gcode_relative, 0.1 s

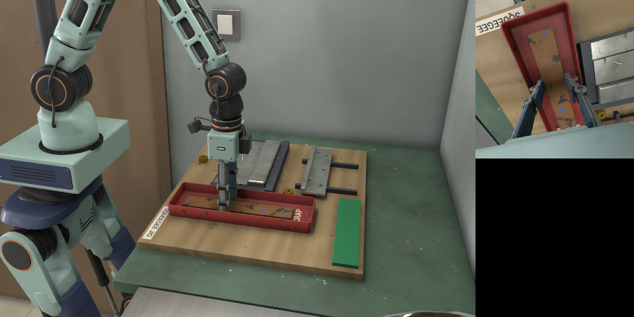R 428 -21 45, 0 1 -100, -3 100 1, 47. Base. Camera 715 -981 644, -24 86 -44, 96 26 0

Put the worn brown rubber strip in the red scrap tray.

G91 G1 X0.0 Y0.0 Z0.0 A0.0 B0.0 C0.0 S38.4
